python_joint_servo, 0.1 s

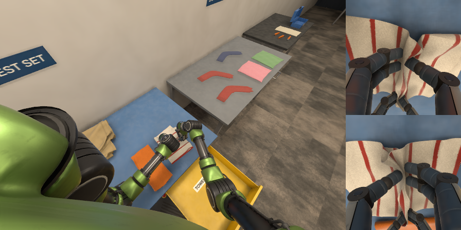R joints -33 17 72 26 -56 148, 505 116 846, -9 5 -99, -51 -86 0, 2, tips 0 -10 143, 12 9 145, -12 9 145. L joints -19 -15 108 -39 -80 -97, 408 176 847, 10 -6 -99, 51 86 0, 0, tips 0 9 142, 12 -8 144, -12 -9 144. Torso joints 718. Base. Head 20 55. Camera 101 26 1713, 54 20 -82, 34 -94 0
right.servo_j([-0.573, 0.291, 1.264, 0.447, -0.985, 2.576])
right.gripper.move(0.002)
right.move_thumb(0.000, -0.010, 0.143)
right.move_index(0.012, 0.009, 0.145)
right.move_middle(-0.012, 0.009, 0.145)
left.servo_j([-0.335, -0.259, 1.886, -0.673, -1.396, -1.694])
left.gripper.move(0.000)
left.move_thumb(0.000, 0.009, 0.142)
left.move_index(0.012, -0.008, 0.144)
left.move_middle(-0.012, -0.009, 0.144)
torso.move(0.718)
base.move(0.000, 0.000, 0.000)
head.move(0.349, 0.959)

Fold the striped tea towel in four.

right.servo_j([-0.573, 0.291, 1.258, 0.448, -0.979, 2.573])
right.gripper.move(0.000)
right.move_thumb(0.000, 0.000, 0.139)
right.move_index(0.012, 0.003, 0.142)
right.move_middle(-0.012, 0.003, 0.142)
left.servo_j([-0.334, -0.259, 1.881, -0.674, -1.392, -1.691])
left.move_thumb(0.000, -0.012, 0.130)
left.move_index(0.012, 0.009, 0.136)
left.move_middle(-0.012, 0.008, 0.136)
